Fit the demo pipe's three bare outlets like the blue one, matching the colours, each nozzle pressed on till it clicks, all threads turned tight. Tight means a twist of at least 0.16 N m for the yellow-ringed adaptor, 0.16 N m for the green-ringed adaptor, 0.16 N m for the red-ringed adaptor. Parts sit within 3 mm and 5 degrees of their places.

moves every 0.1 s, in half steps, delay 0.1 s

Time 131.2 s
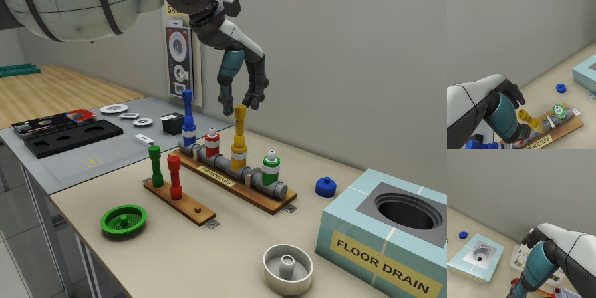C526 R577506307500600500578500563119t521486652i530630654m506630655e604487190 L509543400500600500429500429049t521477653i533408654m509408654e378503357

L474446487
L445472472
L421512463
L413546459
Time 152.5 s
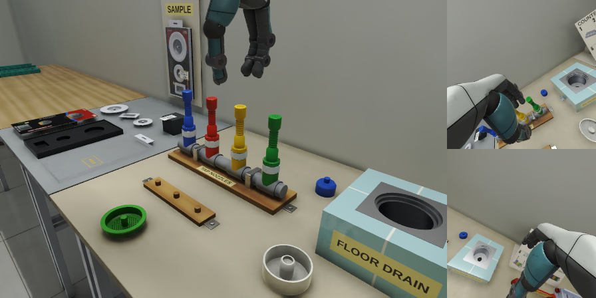C526 R577506307500600500578500563119t521486652i530630654m506630655e604487190 L503519366501600501430501429058t522481653i534403655m509402655e373497352

L477500481
Lt500501500
hold
L500500500
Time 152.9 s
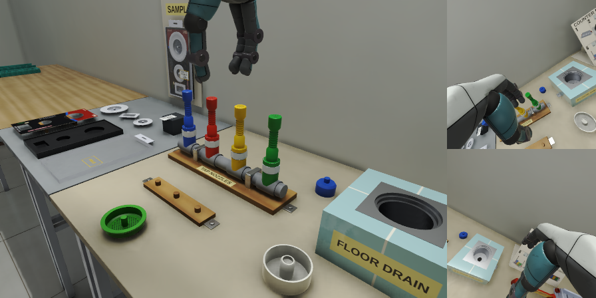C526 R577506307500600500578500563119t521486652i530630654m506630655e604487190 L500519363500600501430501429060t522482653i534402655m509402655e371499352

hold
hold
hold
hold
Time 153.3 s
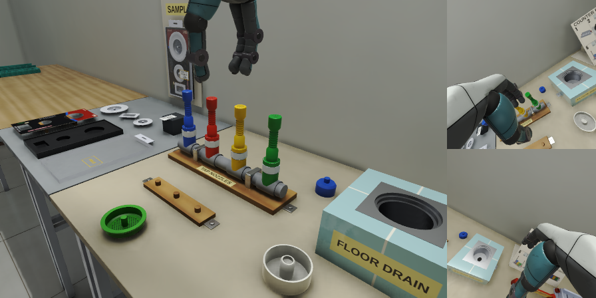C526 R577506307500600500578500563119t521486652i530630654m506630655e604487190 L500519363500600500429500429060t522482653i534402655m509402655e371499352

hold
hold
hold
hold
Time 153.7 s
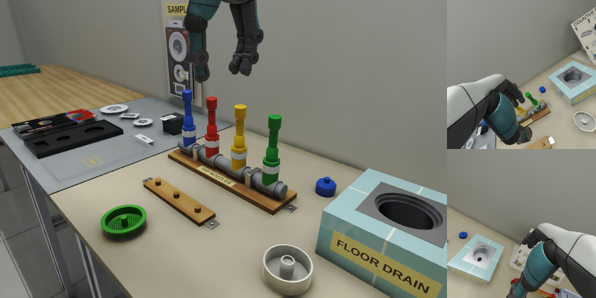C526 R577506307500600500578500563119t521486652i530630654m506630655e604487190 L500519363500600500429500429060t522482653i534402655m509402655e371499352

done
